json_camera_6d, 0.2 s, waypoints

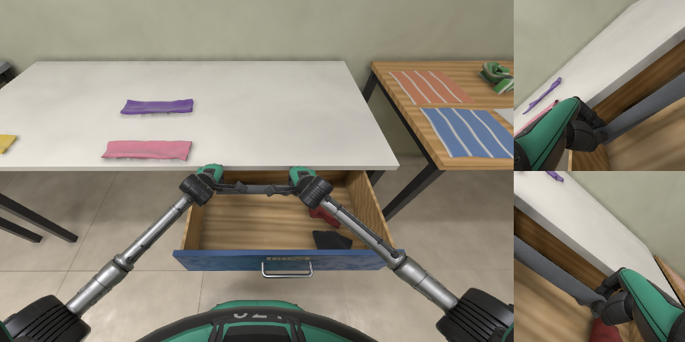R 120 59 709, 0 51 86, 0 -86 51, 0, tips 17 42 122, 22 56 126, 5 52 125, -13 47 122, -28 49 109. L -124 51 716, 0 50 87, 0 87 -50, 0, tips 16 -38 125, 22 -53 126, 3 -49 126, -12 -47 122, -28 -49 109. Base. Head 0 49. Camera 1359, 0 -61 -79
{"right": {"position": [0.120, 0.059, 0.709], "rotation": [-1.000, 0.004, -0.002, -0.004, -0.861, 0.508], "gripper": 0.000, "thumb": [0.017, 0.042, 0.122], "index": [0.022, 0.056, 0.126], "middle": [0.005, 0.052, 0.125], "ring": [-0.013, 0.047, 0.122], "little": [-0.028, 0.049, 0.109]}, "left": {"position": [-0.124, 0.051, 0.716], "rotation": [1.000, -0.002, -0.002, 0.000, 0.868, -0.497], "gripper": 0.000, "thumb": [0.016, -0.038, 0.125], "index": [0.022, -0.053, 0.126], "middle": [0.003, -0.049, 0.126], "ring": [-0.012, -0.047, 0.122], "little": [-0.028, -0.049, 0.109]}, "base": [0.000, 0.000, 0.000], "head": [0.001, 0.850]}

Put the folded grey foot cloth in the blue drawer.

{"right": {"position": [0.120, 0.073, 0.727], "rotation": [-1.000, 0.003, -0.002, -0.003, -0.863, 0.506], "gripper": 0.000, "thumb": [0.020, 0.073, 0.104], "index": [0.019, 0.033, 0.115], "middle": [0.005, 0.041, 0.119], "ring": [-0.013, 0.047, 0.122], "little": [-0.028, 0.049, 0.109]}, "left": {"position": [-0.124, 0.065, 0.734], "rotation": [1.000, -0.002, -0.001, 0.001, 0.869, -0.495], "gripper": 0.000, "thumb": [0.021, -0.080, 0.102], "index": [0.019, -0.028, 0.115], "middle": [0.005, -0.036, 0.119], "ring": [-0.012, -0.047, 0.122], "little": [-0.028, -0.049, 0.109]}, "base": [0.000, 0.000, 0.000], "head": [0.001, 0.850]}
